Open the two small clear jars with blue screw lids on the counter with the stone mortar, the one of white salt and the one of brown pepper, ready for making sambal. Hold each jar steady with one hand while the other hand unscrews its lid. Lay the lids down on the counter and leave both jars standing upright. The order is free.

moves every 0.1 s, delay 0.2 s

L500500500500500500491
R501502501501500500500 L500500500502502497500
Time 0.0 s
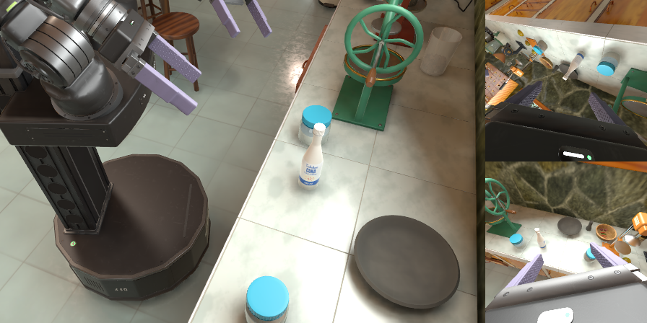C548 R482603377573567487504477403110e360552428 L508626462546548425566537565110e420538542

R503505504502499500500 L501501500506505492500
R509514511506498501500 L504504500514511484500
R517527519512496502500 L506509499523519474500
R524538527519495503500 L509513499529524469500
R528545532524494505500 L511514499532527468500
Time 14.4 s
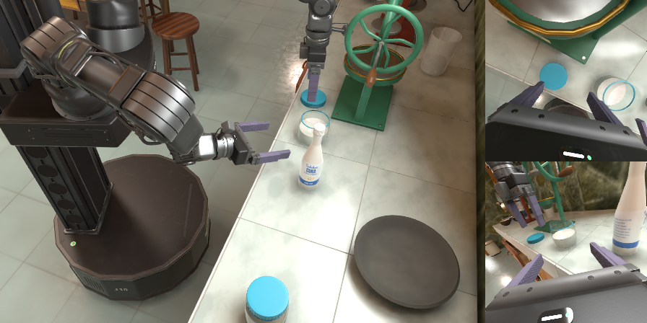C548 R524693439587527541542500409110e466603365 L553684484504600496485497401101e478574501

R478500459499508504500e462493475 L480487469498516496500
R479500449499512504500e462489478 L480487469498516496500
R477500442499514504500e467484485 L480487468498517495500
R476500440499514503500e461485485 L480487469498517495500
R476500439499515502500e458488486 L480486468498517495500
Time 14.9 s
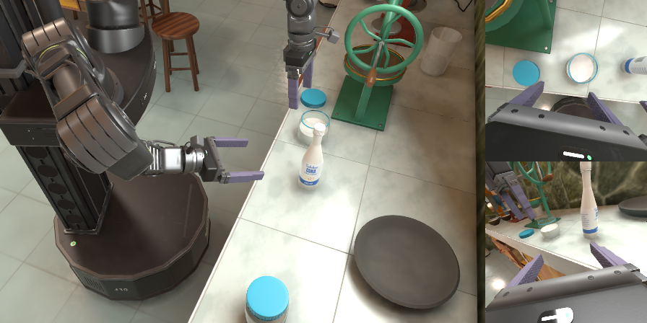C548 R509692418590532529530501405110e446601351 L542677465510599489454495412101e469563499

R475500440499515501500e459489489 L481486469499517494500
R475499440499515500500e458492492 L480486469499516494500
R476499439499515499500e457493494 L480487469499516494500
R476498440499515498500e460496497 L480487469499516494500
R475498440499515497500e461496498 L480487469499516494500
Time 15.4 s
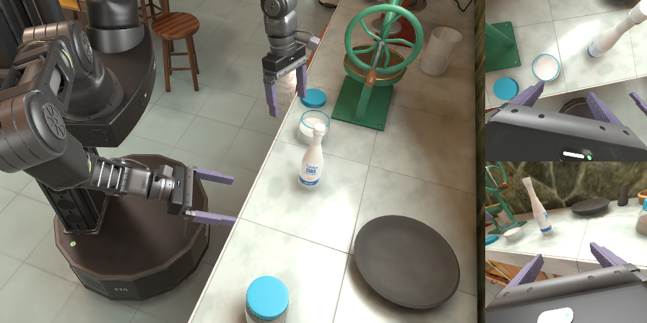C548 R496692384593536502502500400110e424593344 L532670447516597483427500431101e462556497

R475498440499515496500e462501500 L480486468499516493500
R477498442499514495500e464504501 L480487469500516493500
R483497446499513495500e470506502 L480487469500517493500
R501497455499510496500e488506500 L481486469500516492500
R519498466499506497500e505507498 L482487470501515492500
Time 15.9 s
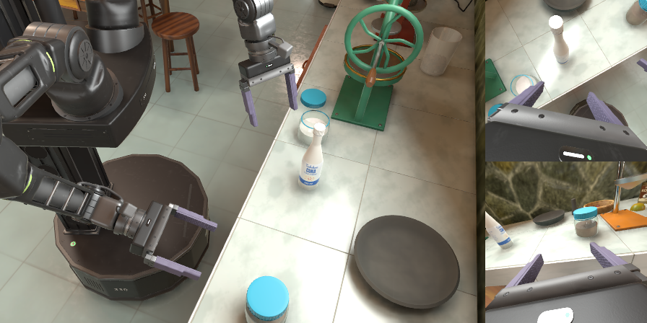C548 R483692350592530476475500403110e402592343 L521663429522595476410510457101e455551494

R531499477499503499500 L484488474501515493500
R533499484 L487491480501514494500
R524498492 L492494489501509496500
R512499497 L496497495501505498500
R504499499
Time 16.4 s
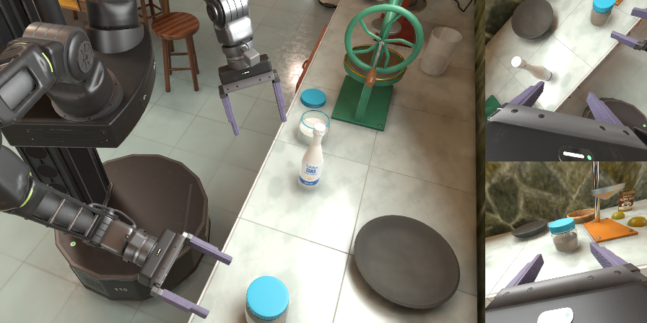C548 R493692331590526466465500406110e404595342 L512656413527592471404524486101e449549490

hold
L499500501
hold
R499499501 L499499501
hold
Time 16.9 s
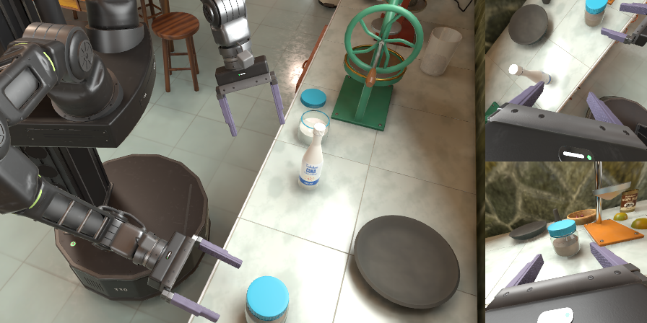C548 R496691330590526466465500407110e406595342 L511656412527591470404526490101e449549489

hold
R499500502 L499499502
hold
R499499501
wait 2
R504499499
R511500497
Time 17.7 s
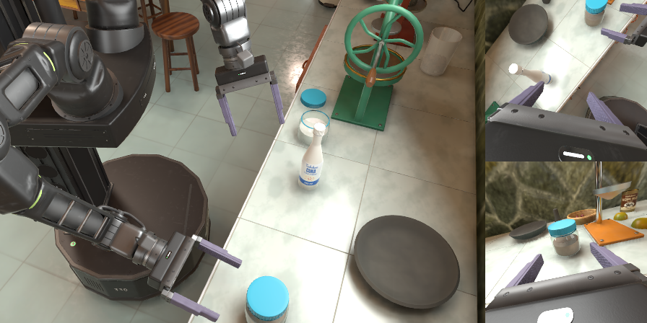C548 R496692331590526466465500406110e406595342 L511656412527591470404526490101e449549490

R523502492
R535503486
R541504485
R538503487500500500460e518513499
R527501491500500500460
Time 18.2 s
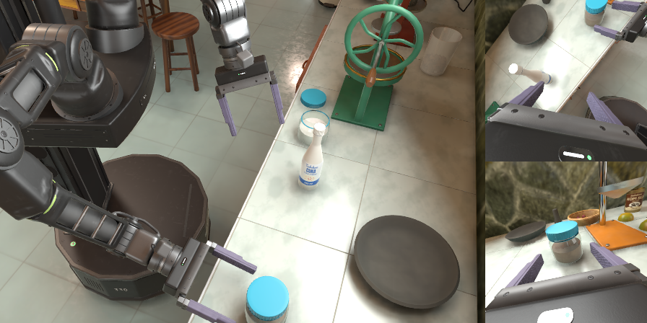C548 R507693327590526466465500406110e411598342 L511656412527591470404526490101e449549490

R514501495500501500460
R505499498
R500499500500500500500
R499499501500500500465
hold
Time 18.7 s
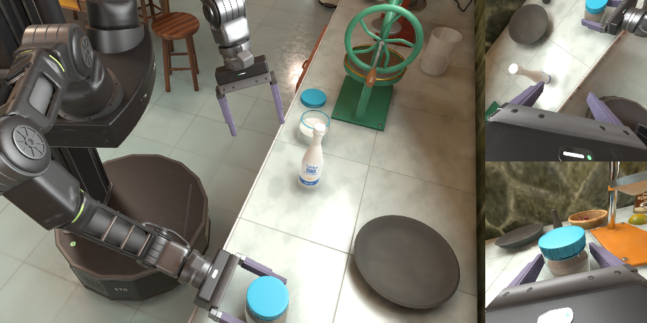C548 R520694322590526465464500407101e418603341 L511656412527591470404526490101e449549490

hold
hold
hold
R499496502 L499499501500503499500
R499494504500499500500 L499499501502507498500
R500492512500497500500 L500499501504513495500
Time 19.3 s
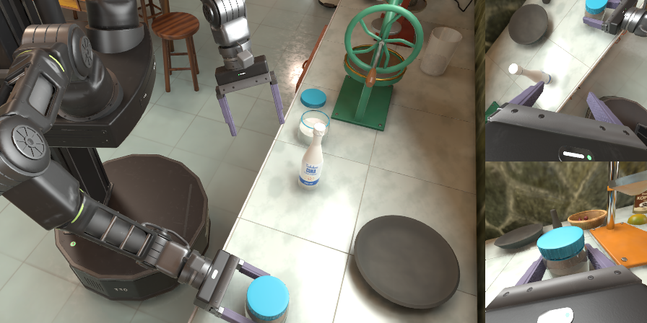C548 R520694322590526465464500407085e418603341 L511656412527591470404526490101e449549490

R500492521500494500500 L500499501505519493500e502500500
R501493533500492500500 L499499501506522493500
R501496542500490499500 L499499501507522493500
R501498547499488499500 L499499501507522492500
R500498548499487500500e500501500 L499499501507523492500
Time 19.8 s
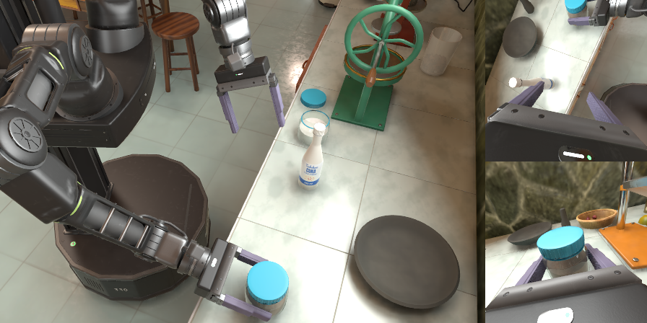C548 R520692331592527473472500404085e418599342 L511656412527591470408534520101e450549491

R501498548500488500500 L499499501507523492500
R501498548500488500500 L499499501506523493500
R500498548500488500500 L499499500507523493500
R500498547500488499500 L500499500508522494500
R500499548500488499500 L501500497510522497500
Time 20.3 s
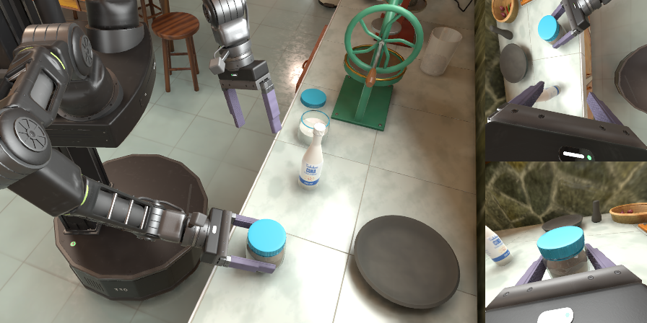C548 R520692357596526494494500400085e420599342 L511656412527591470432540561101e453550494

R500499548500488500500e509504501 L502501495512523500500
R500499548500488500500e509505501 L503504492514524502500
R500498547500488500500e509504501 L504508491515524504500
R499498546501488500500 L504519490514524506500
R499499545500488500500 L504529490513524507500
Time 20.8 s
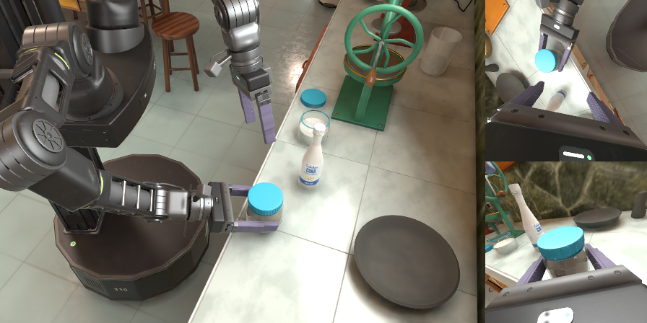C548 R521692384595526516517499401085e425602343 L513657409519596479468526591101e461557491

R499502536500491500500 L504532492511524506500
R499504526500494500500 L502529494508523505500
R499504514500496500500 L501519496504516503500
R499503505 L500509499502509501500
L500503500
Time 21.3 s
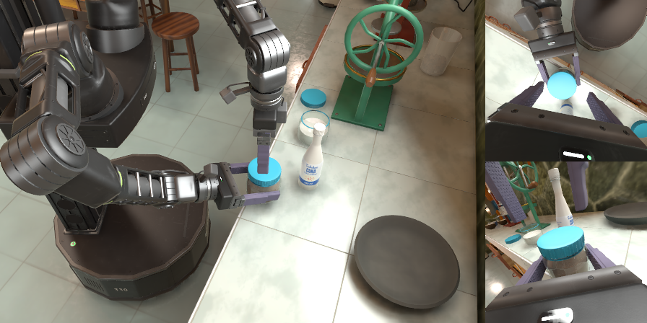C548 R520693404590526534535500406085e431605344 L515672404501600498512501599101e469583475

hold
hold
hold
L499502501
L500507502
R499500501 L500514502500501500500
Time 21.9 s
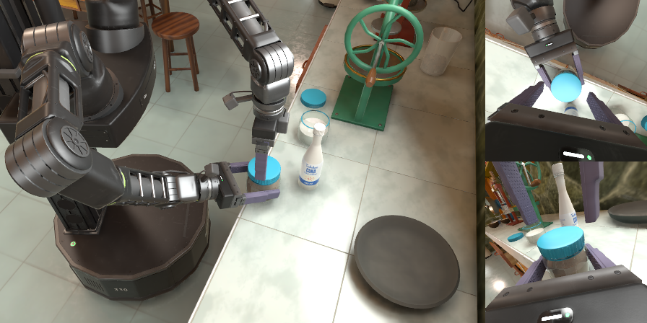C548 R520694406590526535536500407085e432606344 L515674404500600500520500598101e469587472

L500519501500501500460
L500516501499500500460
L499510501499500500460
L499503501500500499500
L499500501
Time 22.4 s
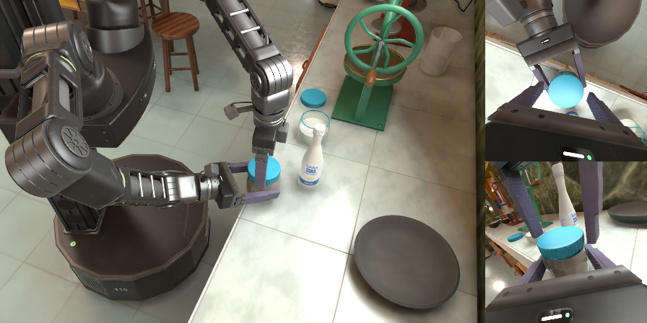C548 R520694406590526535536500407085e432606344 L516682404499600500521500598101e470591472

L499499501500500500467
hold
hold
hold
hold
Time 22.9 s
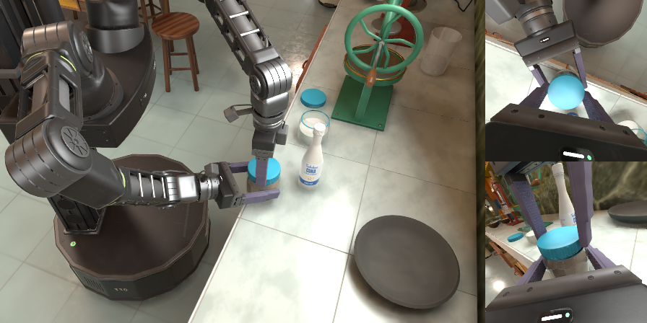C548 R520694406590526535536500407085e432606344 L516683404500600500521500598079e470591472

L499499501500493500500
L499499501500483500500
L499499501500468500500
R499500500 L499499501500454500500
L499499501500448500500
L499499501500446500500
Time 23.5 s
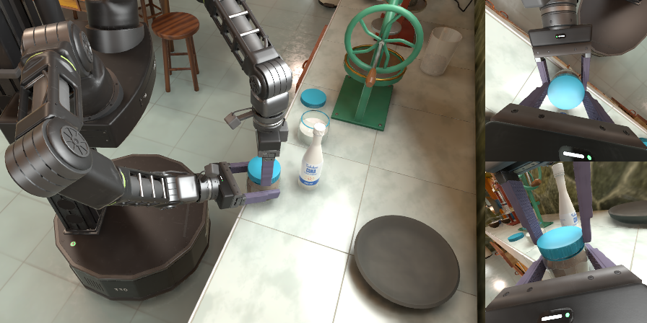C548 R520694406590526536537500407085e432606344 L516683404500600500485500599079e470591471

L499499501500446500500
L499499501500446500500
L499499501500446500500
L499499501500446500500
L499499501500446500500
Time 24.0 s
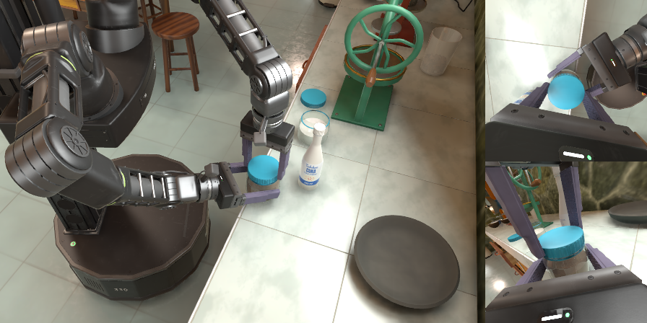C548 R520694406590526535537500407085e432606344 L516683404500600500407500537079e467589469

L499499501500446500500
L499499501500445500500
L500499501500446500500
L500499501500446500500
L500499501500446500500
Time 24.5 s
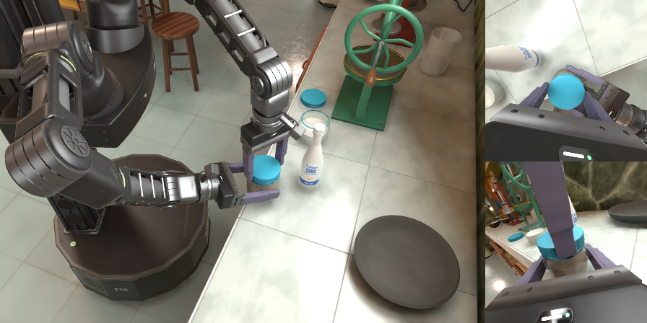C548 R520694406590526535537500407085e432606344 L516683404500600500422500438079e464588466

L499499501500446500500
L499499501500446500500
L500499501500446500500
L500499501500446500500
L500499501500446500500
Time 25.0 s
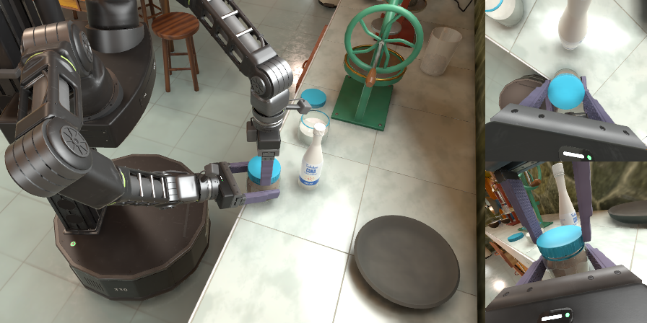C548 R520694406590526535536500407085e432606344 L515683404500600500514500401079e461588463

L499499501500446499500
L499499501500446499500
L499498501500446500500
L499496501500447500500
L499493501500450500500
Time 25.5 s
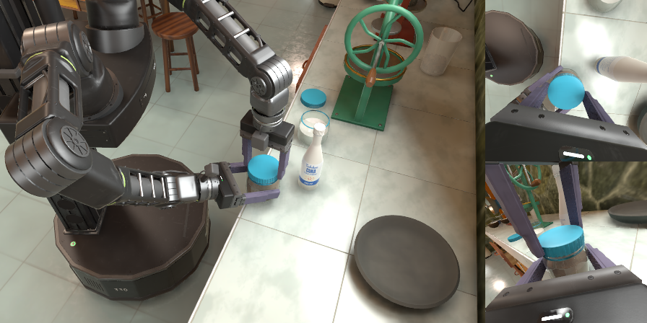C548 R520694406590526535536500407085e432606344 L516683404500600500593500463079e458588460

L499494501500463500500
L499497501500478500500
L499499501500490500500
L499499501
hold
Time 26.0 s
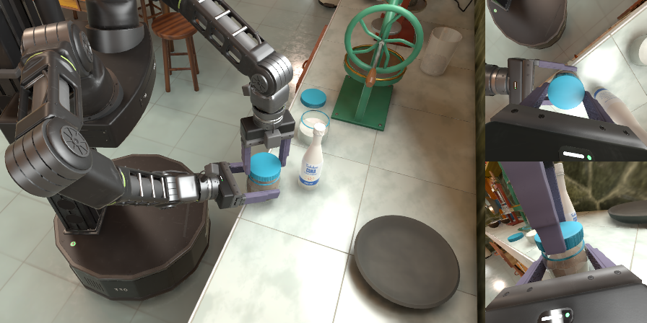C548 R520694406590526535536500407085e432606344 L516681404500600500595500531079e456587458

hold
L499496501
L499492501
R499499500 L499488502500501500500
R499498500 L501485503500505500500
R499494497500501500500 L504488507500518500500
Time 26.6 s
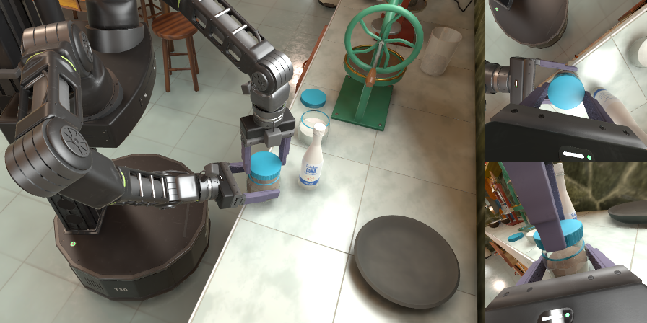C548 R520694406590526535536500407085e432606344 L516679404500600500595500531079e455586459

R499490492500502500500 L507492512500532500500
R500491481500505499500 L509492516500544500500
R500495469500508499500 L512490519500551500500e509492511
R499497461500510499500 L513491520500554500500
R499498458500511500500e484497497 L513492520500554500500
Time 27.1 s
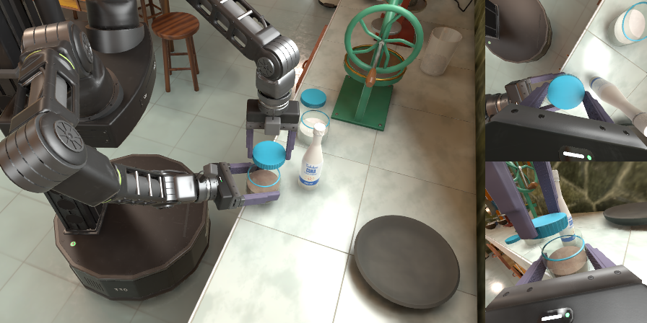C548 R520692401591526531533500405085e430603344 L519674408500600500599500486079e458582463

R499499457500512500500e487498498 L512494520500554500500
R499498456500512499500e491498499 L512496520500555500500
R499498457499511500500e490497499 L513498519500555500500
R499498456499511500500 L513502519500554500500
R498498456500511500500 L512508519500554500500
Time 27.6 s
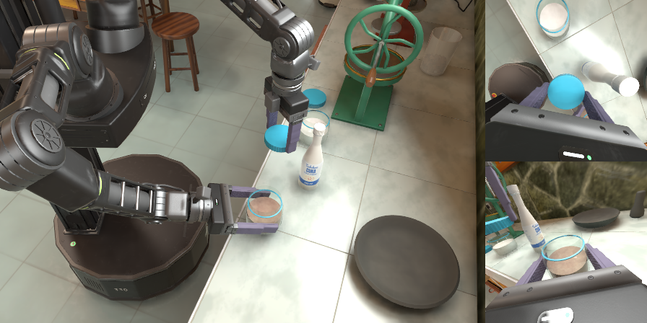C548 R520692377596526512512500401085e423601342 L526670419500600500537500407079e464578471

R498498457500512499500 L511515519500554500500
R499498457500512499500 L510527516500555499500
R498498457500511500500 L508537512500554499500
R498498456500511500500 L504541507500551500500
R498498456499512500500e495502499 L501541504500546500500
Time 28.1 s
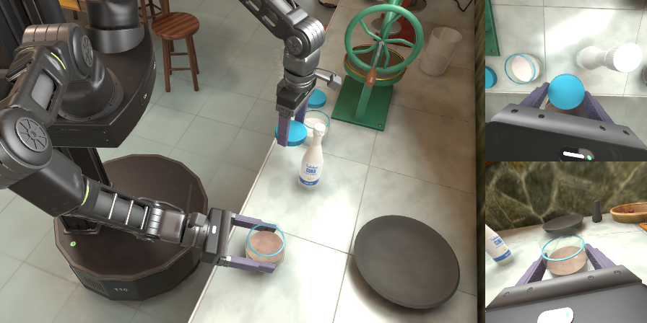C548 R520692352596526491490500400085e419600342 L533678429500600500438500422079e471581479

R498499458499511500500 L499537502499530499500
R497499460500510500500 L499530501499515499522
R498501469500508500500 L499519500
R498505480500506500525 L499508500500501500500
R498505491 L499502501
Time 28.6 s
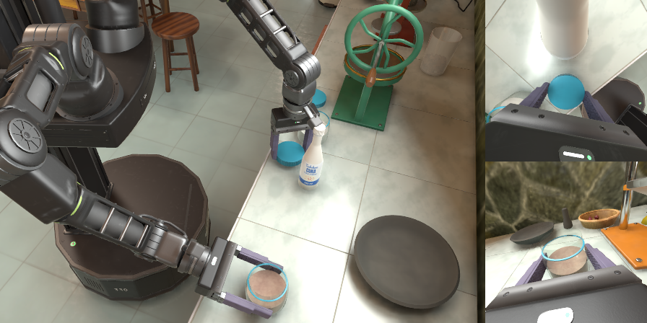C548 R520692328592526471470500405085e417600342 L535699431500600500402500480079e477594480

R499503497
hold
R499500502500501500500
hold
hold
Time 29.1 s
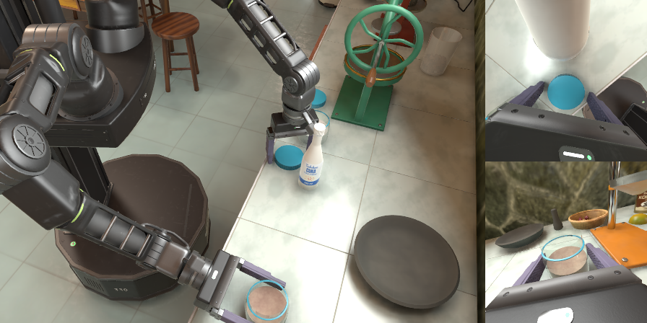C548 R520695322590526466465500406096e418602342 L535702430500600500402500481101e477596480

hold
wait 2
R494499502 L499492501
R487498505 L499483501
R473496511 L499467501499500499500
R460493516 L498454502498500498500
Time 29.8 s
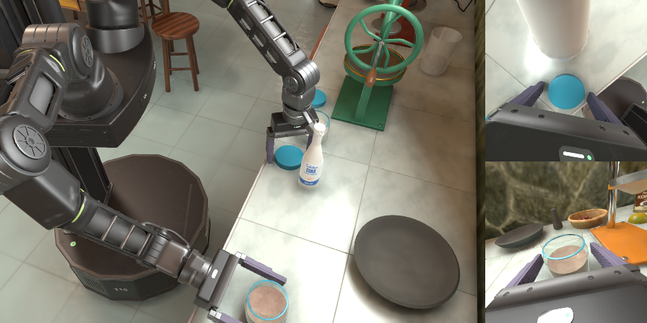C548 R519695322590526466464500407110e418602341 L535701430500600500402500480101e477595480

R452489519e473485502 L495450504496500494500
R452484519 L492454506493500490500
R457473517 L490457508490500486500
R465463515 L489461508489500484500
R475464511 L489472508491500487500
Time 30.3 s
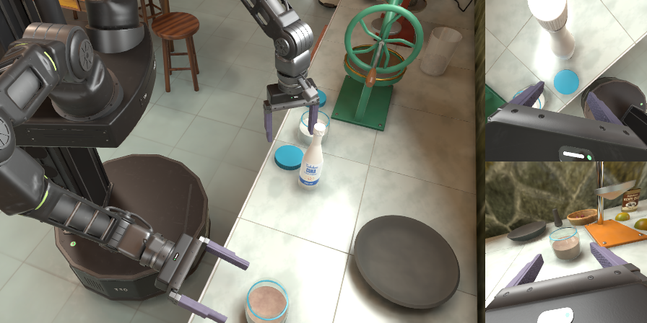C548 R497691330590527465464500407110e406594342 L533678432509599493402508480101e471572487

R484472507 L492483506493500491500
R492483504 L496492503496500495500
hold
R499498500 L499500501
hold
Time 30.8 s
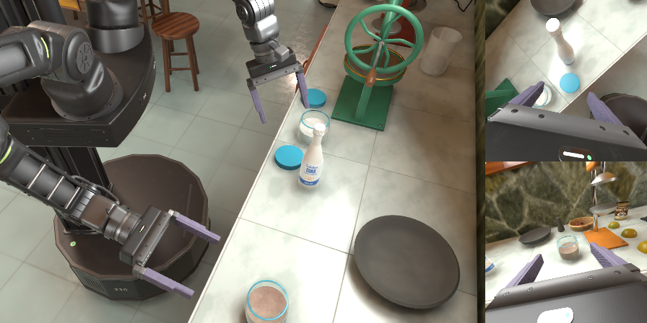C548 R485675335590527465464500407110e401576349 L529665435531593479406526477101e458553497

hold
hold
hold
hold
hold
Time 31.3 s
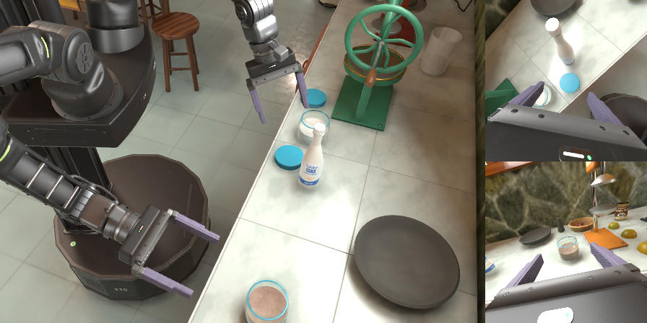C548 R485675335590526466464500407110e401576349 L529665435531593479406526477101e458553497

hold
hold
hold
hold
hold
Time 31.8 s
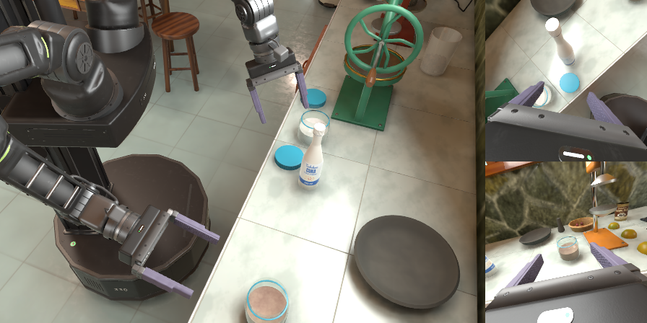C548 R485675335590526466464500407110e401576349 L529665435530593479406526477101e458553497

done
